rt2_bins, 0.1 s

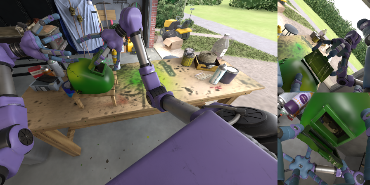R 701 -149 336, 34 65 -68, -88 47 0, 126, tips 0 -75 179, 118 0 176, 1 70 179, -119 0 176. L 774 -22 420, 4 -100 -2, -1 -2 100, 195, tips 0 110 179, 146 0 158, 0 -107 180, -146 0 158. Camera 87 -42 630, 59 -37 -72, -53 -85 0

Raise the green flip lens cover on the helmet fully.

0 131 133 132 128 128 128 110 128 128 128 128 128 128 128 128 128 128 128 128 128 128 128 128 128 128 0 128 128 128 128 128 128 128 127 127 128 128 128
